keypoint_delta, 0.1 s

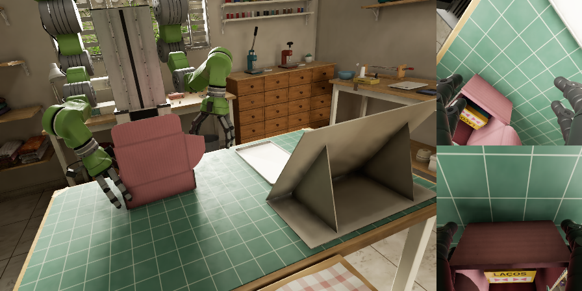R -340 411 648, 32 94 14, -39 0 92, 126, tips 19 -74 147, 18 74 146, -18 80 144, -18 -76 145. L -55 334 791, -20 98 -9, 90 14 -41, 117, tips 18 65 147, 18 -68 147, -18 -68 147, -18 68 147. Base. Camera 453, -4 41 91, 100 9 0

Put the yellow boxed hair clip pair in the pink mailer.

R500509504499500498498503497t500500500i500499500m500455511r500539509 L506502493476496493516503499t500492500i500511500m500510500r500489500 B500500500
